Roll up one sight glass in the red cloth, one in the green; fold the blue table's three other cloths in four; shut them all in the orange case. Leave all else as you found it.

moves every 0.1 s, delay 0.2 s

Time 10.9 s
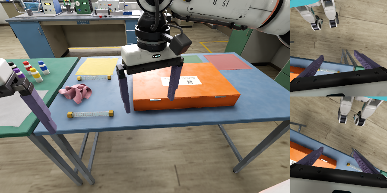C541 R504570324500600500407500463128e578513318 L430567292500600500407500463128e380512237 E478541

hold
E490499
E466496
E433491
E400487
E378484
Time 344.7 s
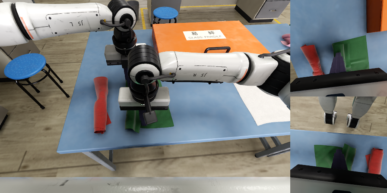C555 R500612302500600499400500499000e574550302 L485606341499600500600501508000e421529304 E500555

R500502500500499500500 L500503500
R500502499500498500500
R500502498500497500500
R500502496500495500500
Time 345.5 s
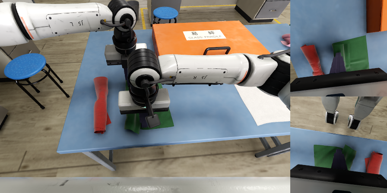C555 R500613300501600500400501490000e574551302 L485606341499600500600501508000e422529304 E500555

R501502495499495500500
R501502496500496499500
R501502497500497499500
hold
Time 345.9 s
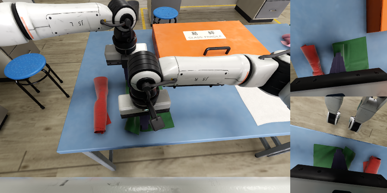C555 R500613298500600500401500483000e574550302 L485606341499600500600501508000e422529304 E500555

hold
R500499500
R501497500
R502494500
R503490500500500501510
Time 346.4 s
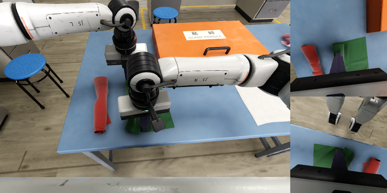C555 R500612298501600500402501482000e574550302 L485606341499600500600501508000e422529304 E500555

R503486502499501502507
R505484503499501503511
R509485503499501506500
R511487503499502510508
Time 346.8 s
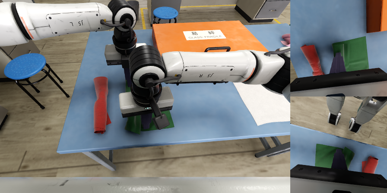C555 R501608298499600499402499482000e576548302 L485606341499600500600501508000e422529304 E500555

R514489504498502513500
R516489505497502515520
R518488505497502516500
R518488505497502517506
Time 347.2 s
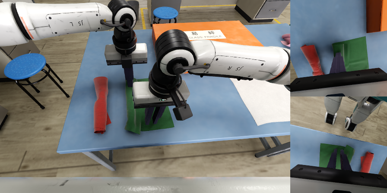C555 R506602299486599498402485485018e589548298 L485606341499600500600501508000e421529304 E500555

R518488505497503517500
R518489506498503516500
R516490505498502514500
R513491504498502512500
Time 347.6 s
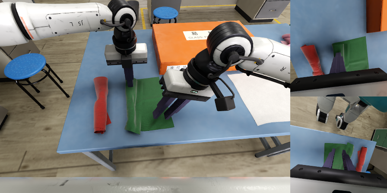C555 R514597302461592495409461489030e610551285 L485606341499600500600501508000e421529304 E500555

R509493504499501509500
R506496502499501506500
hold
R501500501
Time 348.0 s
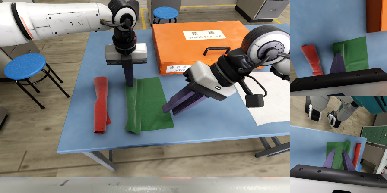C555 R519593303445583495417444492030e622551272 L485606341499600500600501508000e421529304 E500555

R500500501
hold
L500500500500500500508
hold
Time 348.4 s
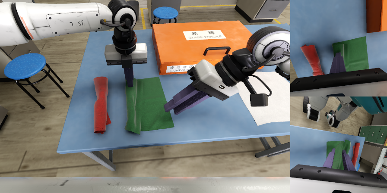C555 R520592304443582494419442493030e623551270 L485606341499600500600501508000e421529304 E500555

L499500499500500500513
L499496498
L500492498500500499511
L501490497500500500500
L501491495500500502511
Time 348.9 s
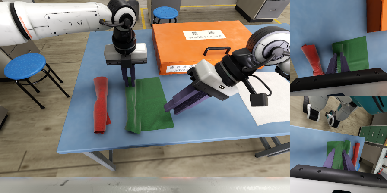C555 R520592304443582494418442493030e623551270 L485605341499600500600501508013e421528303 E500555

L502493491500500505500
L503496487499500507511
L504498484499500510500
L504500481499500511500
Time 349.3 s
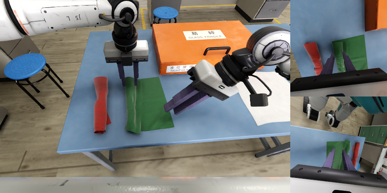C555 R520592304443582494418442493030e623551270 L485602338496600500600504508035e422526303 E500555

L504501482499500511500
L503501485499500509500
L503501489499500506500
L502501493499500504500
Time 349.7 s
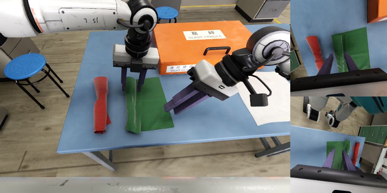C555 R520592304443582494418442493030e623551270 L487601330479598499598521508046e433523305 E500555

hold
L500500499
hold
hold
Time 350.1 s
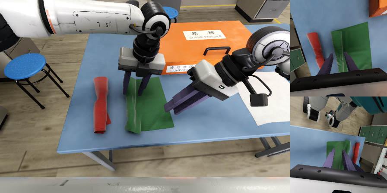C555 R520592304443582494418442493030e623551270 L488602328474597498596526508046e435523305 E500555

L500501500
L500503500
L499506499
L498508498
L497511498
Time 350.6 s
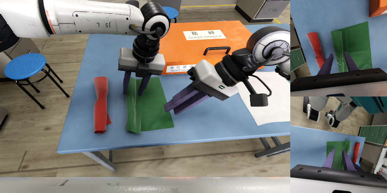C555 R520592304443582494418442493030e623551270 L488602327475597498596526508046e435524305 E500555

L497512498500499500492
L497512498500499501500
L498510498500500502500
L499508498500500503500
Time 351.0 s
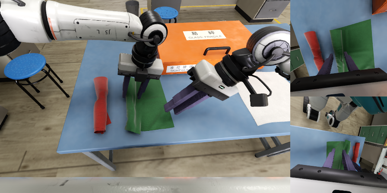C555 R520592304443582494418442493030e623551270 L487607326474597497596526509046e434526305 E500555

L499506499500500504496
L499503499500500504500
L500501499500500503500
hold
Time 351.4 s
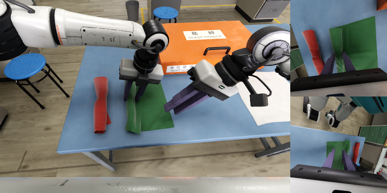C555 R520592304443582494418442493030e623551270 L486610326470595497595530509034e437528306 E500555

hold
hold
L500501500500500500492
hold
hold
